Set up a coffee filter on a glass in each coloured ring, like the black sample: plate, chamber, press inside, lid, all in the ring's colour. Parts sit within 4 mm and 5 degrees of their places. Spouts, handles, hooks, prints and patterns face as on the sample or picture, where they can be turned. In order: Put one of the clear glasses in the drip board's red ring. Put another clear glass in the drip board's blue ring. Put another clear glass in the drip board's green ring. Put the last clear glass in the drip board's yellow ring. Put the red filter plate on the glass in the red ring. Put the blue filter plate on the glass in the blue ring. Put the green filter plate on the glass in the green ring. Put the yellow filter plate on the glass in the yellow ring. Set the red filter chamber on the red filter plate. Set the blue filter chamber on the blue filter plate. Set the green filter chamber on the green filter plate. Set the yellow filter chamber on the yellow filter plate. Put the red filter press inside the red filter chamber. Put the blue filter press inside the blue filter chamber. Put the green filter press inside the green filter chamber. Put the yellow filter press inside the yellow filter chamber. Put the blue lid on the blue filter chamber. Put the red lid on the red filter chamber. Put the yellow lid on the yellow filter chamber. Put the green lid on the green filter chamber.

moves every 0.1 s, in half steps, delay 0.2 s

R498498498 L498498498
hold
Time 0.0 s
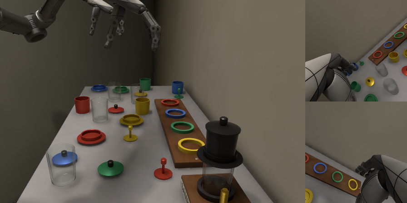C518 R484518420500600500600500496104t509490633i525612635m507613635r489613631e445474335 L448517522500600500400500504104t509510633i525388635m507387635r489387631e356516554

Lr499511501
Lr499545493
Li501500500r500563468
Lr501554444
Lr502525450
hold
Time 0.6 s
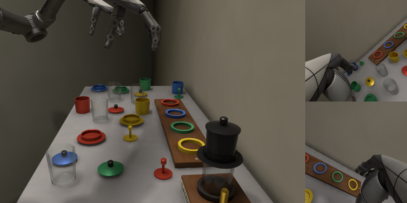C518 R484518420500600500600500496104t509490633i525612635m507613635r489613631e445474335 L448517522500600500400500504104t509510633i525388635m507387635r487444612e356516554

hold
Lt500498501i500501500r500499497
L500498494500504500500t501494501i500504501m500504500
L503502488500508500500t501491501i500507501m500507500
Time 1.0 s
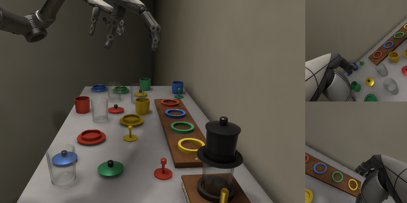C518 R484518420500600500600500496104t509490633i525612635m507613635r489613631e445474335 L448517522500600500400500504104t509510633i526388635m507387635r489457573e356516554

L507522478500516500500t502490500i500510500m500510500
L513546471500524500500t501493500i500511500m500511500
L516564465500530500500i500509499m500511500
L516572465500532498500t501498499i500503500m500505500
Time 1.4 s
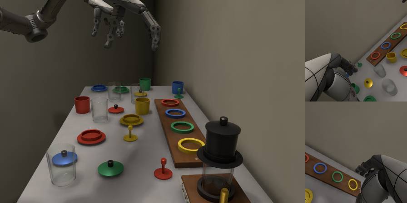C518 R484518420500600500600500496104t509490633i525612635m507613635r489613631e445474335 L450521519500600500401500513086t510499636i526398636m506396635r489456571e357518553

L516578465500534498500i500503500m500504500
L516578465500536500500t501496500i500502500
L514578465500536500500
L515578467498534498500t501497500
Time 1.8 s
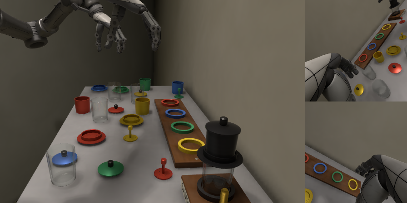C518 R484518420500600500600500496104t509490633i525612635m507613635r489613631e445474335 L454537512500600501407500537076t511496634i526404636m506404635r489456571e358526550

L513578469498532498500t500498500i500502500m500502500e515544479
L511572473500532500500t500493500i500504500m500505500r500500498e517538481
L507556482500524500500t500501500i500501500m501500500r500501500
L504536490500516498500t500501500i500498500
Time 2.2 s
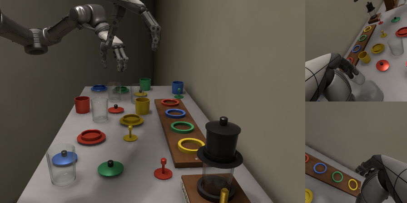C518 R484518420500600500600500496104t509490633i525612635m507613635r489613631e445474335 L457554505500600500419500559070t511493634i526407635m506406635r489456571e361534547

L500516494500508498500m500497500r500500501
hold
hold
hold
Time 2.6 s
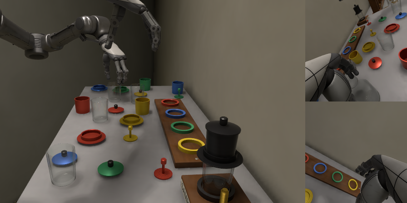C518 R484518420500600500600500496104t509490633i525612635m507613635r489613631e445474335 L458561503500600500426500567070t512492634i526406635m507406635r489457571e361536546

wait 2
L496496498
hold
L496496498
hold
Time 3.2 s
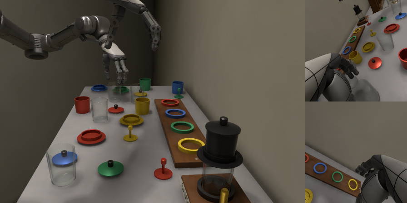C518 R484518420500600500600500496104t509490633i525612635m507613635r489613631e445474335 L458561503500600500426500567071t511493634i526406635m507406635r489456571e361536546

hold
L500512498t500499500i500502500m500502500
L500528498t501496500i500505500m500505500
L500534500i500505500
L500528500t501496500i500505500m500505500
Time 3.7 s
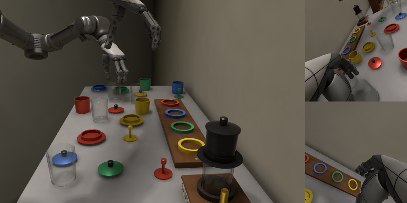C518 R484518420500600500600500496104t509490633i525612635m507613635r489613631e445474335 L458563503500600500426500567069t512492634i526407635m507407635r489456571e361537545

L498520498t501496500i500505500m500505500
L496512498t501496500i500505500m500505500
L498506498t501496500i500505500m500505500
L498500498t501496500i500505500m500505500
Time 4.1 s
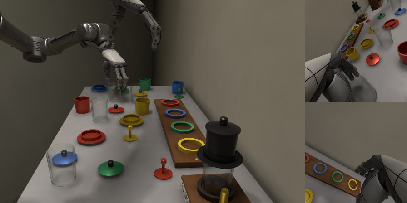C518 R484518420500600500600500496104t509490633i525612635m507613635r489613631e445474335 L459569503500600500426500567057t512487634i526413635m507413635r489456571e359539544

Lt501496500i500505500m500505500
Lt500499500i500501500m500501500
Lt500494499i500502499m500502499r500500499
Lt501488498i499504499m500504498r500500497
Lt501486498i499505499m500506498
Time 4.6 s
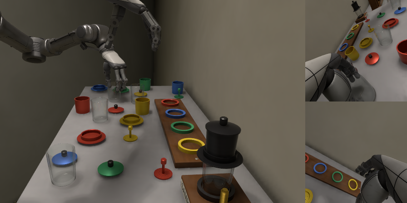C518 R484518420500600500600500496104t509490633i525612635m507613635r489613631e445474335 L458570503500600500426500567051t513485634i526418635m507417636r489456571e359540544

Lt501488499i499506500r500500497
L498496498500498500500t501487499i499507500m500508499r500500497
Lt501487499r500500497
L498498498t501487499r500499497
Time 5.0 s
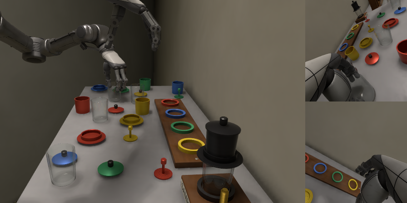C518 R484518420500600500600500496104t509490633i525612635m507613635r489613631e445474335 L458570503500600500426500567049t513483634i525418636m507418635r489456567e359540544

Lt501487498i500507499m500507498r500499497
Lt501486498r500499497
L498496498t501486498r500499497
L498490498t501486498i499506499
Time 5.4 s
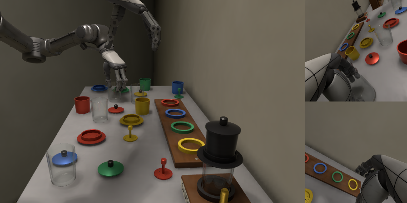C518 R484518420500600500600500496104t509490633i525612635m507613635r489613631e445474335 L458570503500600500425500567049t513484634i526419636m507418635r489455563e359540544

L498480498t501486498r500499498
L500462498t501486498r500499499
L506442496t501486498r500499499
L520418491t501486498
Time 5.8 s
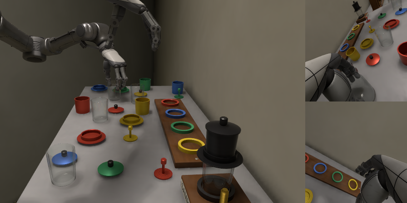C518 R484518420500600500600500496104t509490633i525612635m507613635r489613631e445474335 L459566503500600500425500567049t513484634i526418636m507418635r489454561e360538545

L535406484t501486498
L557414477t500486498e588466496
L579434470t500486498
L595460466t500486498
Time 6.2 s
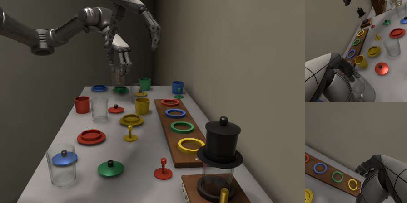C518 R484518420500600500600500496104t509490633i525612635m507613635r489613631e445474335 L466549501500600500425500567049t513484634i526418636m507418635r489453560e373530547

L600482463500502498500t500486498
L600502463t500486498
L600516463t500486498
L598530464t500486498
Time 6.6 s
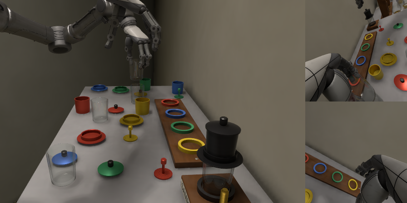C518 R484518420500600500600500496104t509490633i525612635m507613635r489613631e445474335 L488544494499600500426499567049t513484634i526418636m507418635r489453560e395527539

L594540464t500487498
L587548466t500487498
L577552471t500487498
L551548480t500487498
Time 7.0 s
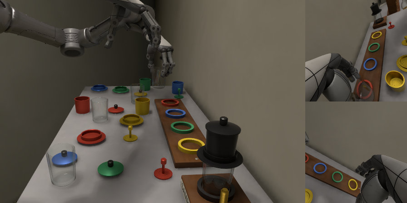C518 R484518420500600500600500496104t509490633i525612635m507613635r489613631e445474335 L508552486499600500426499568048t513483634i526420635m507418635r489453560e412529527

L525536487t500487498
L508520496t500487498
L500506498t500487498
Lt500487498
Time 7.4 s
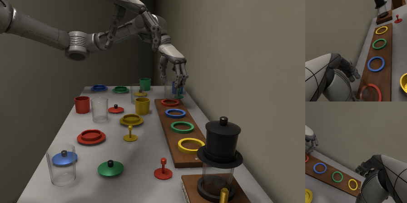C518 R484518420500600500600500496104t509490633i525612635m507613635r489613631e445474335 L516560484500600500426500567048t513483634i526420635m507417635r489453560e417531520

Lt500487498
Lt500487498
L496496496t500487498
L492498494t500487498
L494504496t500487498
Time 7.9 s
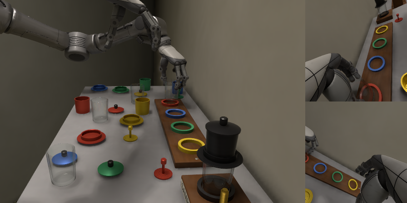C518 R484518420500600500600500496104t509490633i525612635m507613635r489613631e445474335 L516561484500600500426500567048t513483634i526420635m507417635r489453560e417532520

L496512498t500487498
L498516498t500487498
L498516498t500487498
L498510498t500487498
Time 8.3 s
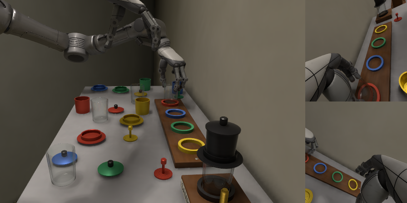C518 R484518420500600500600500496104t509490633i525612635m507613635r489613631e445474335 L516563483500600500426500567048t513483634i526420635m507417635r489453560e416533520

L498504496t500487498
Lt500487498
Lt500487498
L498500498t500487498
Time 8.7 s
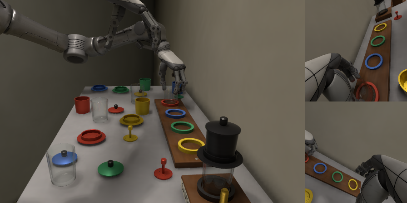C518 R484518420500600500600500496104t509490633i525612635m507613635r489613631e445474335 L516565483500600500426500567048t513483634i526420635m507418635r489453560e415534520

Lt500487498
Lt500490499i500503500m500506499
Lt500497500i500501500m500502500
L498500498500498500500t500501500i500499500m500499500
hold
L498496498i500499500m500499500
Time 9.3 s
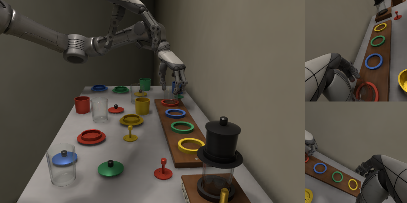C518 R484518420500600500600500496104t509490633i525612635m507613635r489613631e445474335 L516565483500600500426500567050t513485634i526420635m507417635r489453560e415534520

L498482498t500501500i500498500m500499500
L496464500t500502500i500496500m500497500
L486450503t499506500i500491500m500493500r500501503
L472444509t499508500i500489500m500491500r500501506
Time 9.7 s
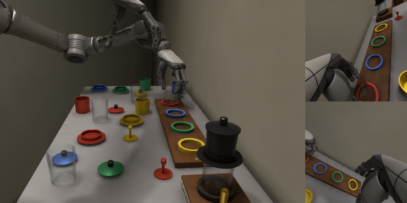C518 R484518420500600500600500496104t509490633i525612635m507613635r489613631e445474335 L516562483500600500425500567054t513486634i526417635m507415635r489453560e416533521

L445450522t499506500r500501506
L420462536t500502500r500501506
L402480544500502502500r500501505
L398498545r500502504e416508554
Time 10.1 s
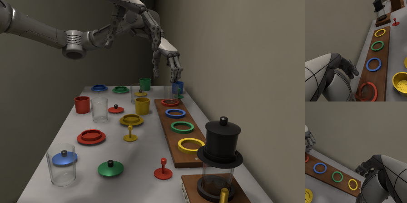C518 R484518420500600500600500496104t509490633i525612635m507613635r489613631e445474335 L508553487501600500425500567070t511493634i526407635m507407635r489455566e412530526

L406520540e416516542
L423538531
L451542520
L476538509
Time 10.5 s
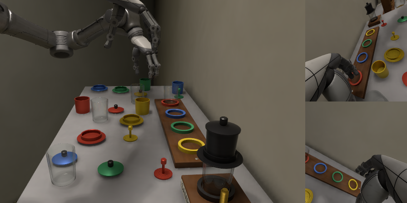C518 R484517420500600500600500496104t509490633i525612635m507613635r489613631e445474335 L486556497501600500426501567070t512492634i526406635m507406635r489457571e389533539

L492522502
hold
hold
hold
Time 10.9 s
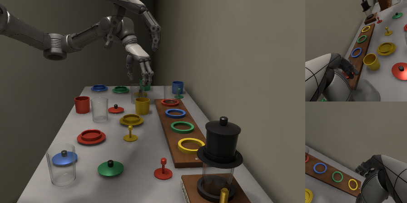C518 R484518420500600500600500496104t509490633i525612635m507613635r489613631e445474335 L483561498500600500426500567070t512492634i526406635m507406635r489457571e385535540

L496512498t501496500i500504500m500504500
L496526496t501495500i500505500m500505500
L498532496t501495500i500505500m500505500
L498530496t501495500i500505500m500505500
L498522498t501496500i500505500m500505500
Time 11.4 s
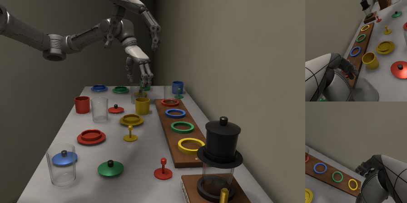C518 R484518420500600500600500496104t509490633i525612635m507613635r489613631e445474335 L483565498500600500426500567062t512489634i526410635m507410635r489457571e384537539

L498512498t501496500i500505500m500505500
Lt501496500i500505500m500505500
Lt500501500i500505500m500505500
Lt500499500i500501500m500501500
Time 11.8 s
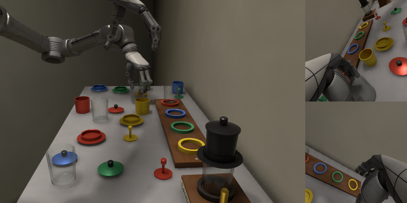C518 R484518420500600500600500496104t509490633i525612635m507613635r489613631e445474335 L483570498500600500426500567052t513484634i526416635m507416635r489457571e384539538

Lt500494500i499501500m500502499
Lt501487499i499503500m500503499r500500497
Lt501485498i499505499m500505498
Lt501487498i500506499m500506498r500500497
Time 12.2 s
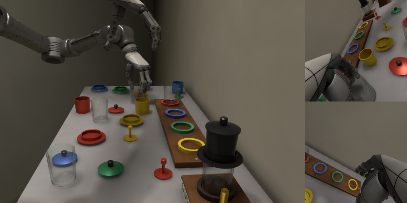C518 R484518420500600500600500496104t509490633i525612635m507613635r489613631e445474335 L483570498500600500426500567051t513485634i526418636m507417636r489457571e384539538

L498498498t501487498i500508498m500508498r500500497
Lt501487499i499508499r500500497
L498490498t501487498r500499497
L498482498t501486498r500499497
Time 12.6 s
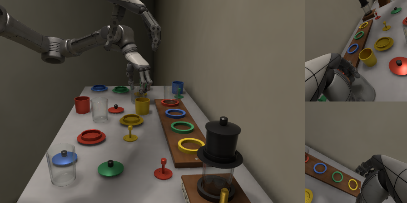C518 R484518420500600500600500496104t509490633i525612635m507613635r489613631e445474335 L483570498500600500426500567049t513483634i526418635m507417635r489457567e384539538

L502464494t501486498m500507499r500499497
L505448488t501486498r500499497
L519430471t501486498
L534420454t501486498r500499498
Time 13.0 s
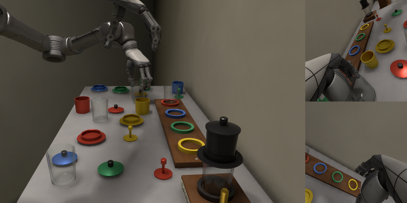C518 R484518420500600500600500496104t509490633i525612635m507613635r489613631e445474335 L484563497500600500426500567049t513483634i526418635m507417635r489455562e386536539

L547424440t501486498r500498499
L555436431t501486498
L559450425t500486498
L563460421t500486498i500507499
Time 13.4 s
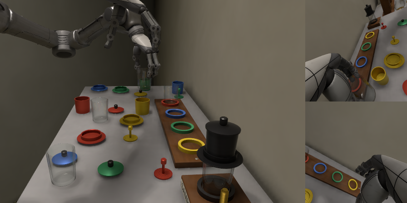C518 R484518420500600500600500496104t509490633i525612635m507613635r489613631e445474335 L494548485499600500426499567049t513483634i526418635m507417635r489453560e401530534

L564474417t500486498
L564490415t500486498
L562512419t500486498
L559534425t500486498
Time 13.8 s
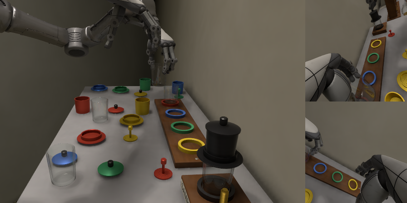C518 R484518420500600500600500496104t509490633i525612635m507613635r489613631e445474335 L506543471499600500426499567049t513483634i526418635m507417635r489453560e415528525

L545556442t500486498
L528570461t500486498
L513564479t500486498
L504546492t501486498
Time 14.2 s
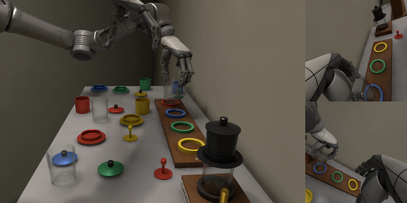C518 R484518420500600500600500496104t509490633i525612635m507613635r489613631e445474335 L518554456499600500426499567049t513483634i526418635m507417635r489453560e426531509

L498522498t501486498
Lt501486498
Lt501486498
Lt501486498
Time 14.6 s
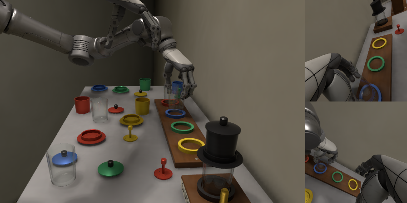C518 R484518420500600500600500496104t509490633i525612635m507613635r489613631e445474335 L519560455500600500426500567049t513483634i526418635m507417635r489453560e425534508

L498500500t501486498
L496506500t501486498
L496510500t501486498
L496514498t501486498
L498516498t501486498
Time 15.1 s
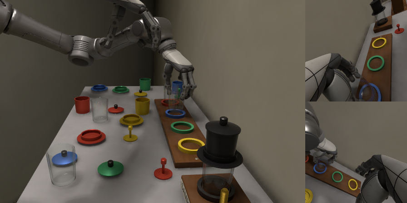C518 R484518420500600500600500496104t509490633i525612635m507613635r489613631e445474335 L519562455500600500426500567049t513483634i526418635m507417635r489453560e425535508

L498512498t501486498
L498506498t501486498
Lt501486498
Lt501486498
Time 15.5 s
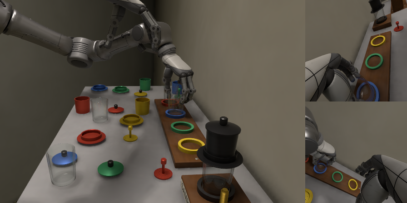C518 R484518420500600500600500496104t509490633i525612635m507613635r489613631e445474335 L519565455500600500426500567049t513483634i526418635m507417635r489453560e424536508

Lt501486498
Lt501486498
R498496496 L496500500t501489499i499505499m500505499
R500486490500498500500 Lt500496500i500502500m500502500
R503476478500494500500 L498498500500498500500t500501500i500499500m500499500
R510468452500490500500
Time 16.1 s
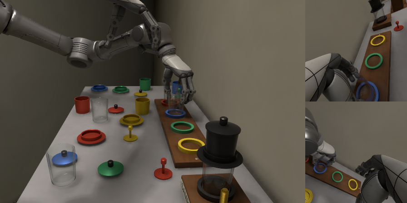C518 R484517420500600500600500496104t509490633i525612635m507613635r489613631e445474335 L519565455500600500426500567049t513483634i526418635m507417635r489453560e424536508

R517468425500486500500 L498498498t500501500i500499500m500499500
R524472407502484500500 L498486496t500501500i500499500m500499500
R525476399502484500500 L496470496t500503500i500497500m500497500
R525480397500484500500e474516409 L492452498500504500500t499507500i500493500m500494500r500501503
